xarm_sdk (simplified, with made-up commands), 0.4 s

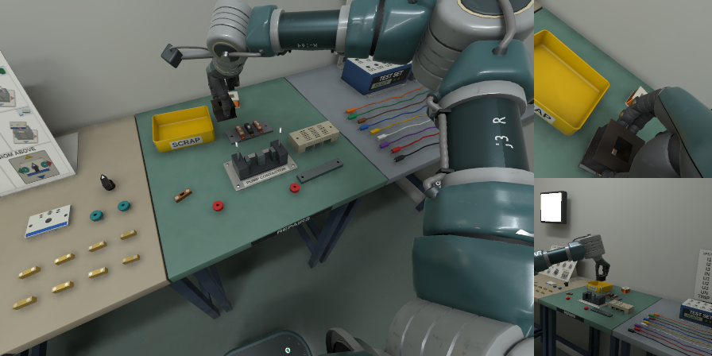R 641 -82 141, 0 0 -100, 100 8 0, 42, tips 15 18 124, 23 74 125, 6 74 125, -10 42 56, -22 41 51. Base. Camera 126 -27 483, 59 -20 -79, -32 -95 0
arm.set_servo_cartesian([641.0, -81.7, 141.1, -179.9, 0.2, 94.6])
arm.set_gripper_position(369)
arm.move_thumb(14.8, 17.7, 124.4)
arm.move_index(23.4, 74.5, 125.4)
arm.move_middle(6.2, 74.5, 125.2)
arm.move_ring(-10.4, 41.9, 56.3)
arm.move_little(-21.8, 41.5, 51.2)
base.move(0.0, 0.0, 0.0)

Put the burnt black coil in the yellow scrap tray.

arm.set_servo_cartesian([708.8, -26.1, 116.0, -180.4, -0.1, 90.4])
arm.set_gripper_position(237)
arm.move_thumb(16.0, 38.9, 120.3)
arm.move_index(22.5, 64.0, 123.5)
arm.move_middle(5.6, 64.0, 122.3)
arm.move_ring(-10.6, 42.1, 56.1)
arm.move_little(-21.3, 41.5, 51.1)
base.move(-0.2, -0.1, 0.0)
